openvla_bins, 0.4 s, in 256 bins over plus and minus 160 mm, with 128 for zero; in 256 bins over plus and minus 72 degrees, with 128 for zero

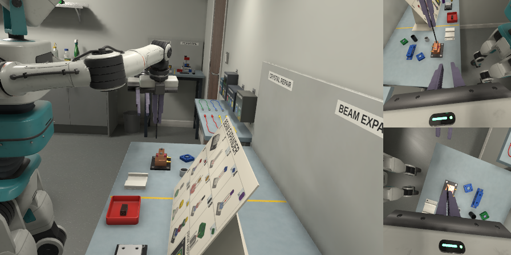R -128 -30 1074, -10 85 51, 97 -3 24, 4. L -209 -66 1249, 10 90 -42, -97 1 -22, 24. Base. Camera 497, 6 -95 -31

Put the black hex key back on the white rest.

118 127 114 156 64 83 0 135 136 95 115 128 125 49 128 128 128
